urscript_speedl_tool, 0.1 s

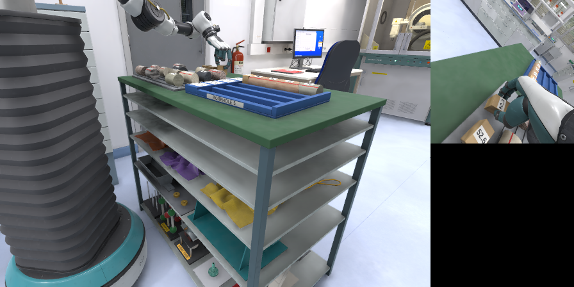R 37 117 1177, 0 100 0, 84 0 -54, 24, tips 15 27 124, 24 66 125, 7 66 125, -10 40 60, -21 40 55. Base. Camera 1060, 0 41 91, 100 -1 0

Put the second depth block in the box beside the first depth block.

speedl(in_tool([-0.038, 0.028, -0.138, 0.00, 0.00, 0.00]), a=5)
rq_move(230)
set_thumb([0.000, 0.000, 0.000])
set_index([0.000, 0.000, 0.000])
set_middle([0.000, 0.000, 0.000])
set_ring([0.000, 0.000, 0.000])
set_little([0.000, 0.000, 0.000])
set_base([0.000, 0.000, 0.00])
